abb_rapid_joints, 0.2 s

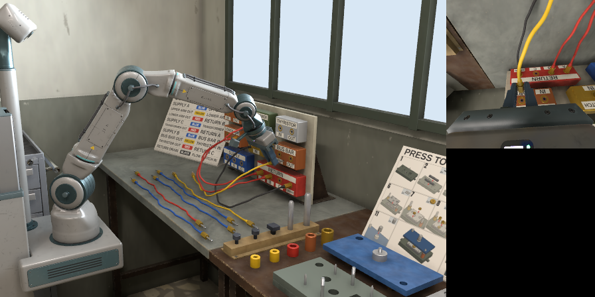R joints 34 26 13 84 10 42 -30, 667 -225 166, 52 0 -85, -1 100 0, 15. Torso joints 379. Base. Camera -266 -1459 611, 50 83 -25, 86 -51 0
MoveAbsJ [34.0,25.7,13.0,84.1,10.0,41.9,-29.7], vmax, fine, tool0;
g_MoveTo 14.8;
Set_torso [379.2];
Set_base [0.0,0.0,0.0];

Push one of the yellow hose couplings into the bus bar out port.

MoveAbsJ [33.6,26.3,12.9,83.1,9.7,42.3,-29.3], vmax, fine, tool0;
g_MoveTo 0.0;
Set_base [0.2,0.0,0.0];
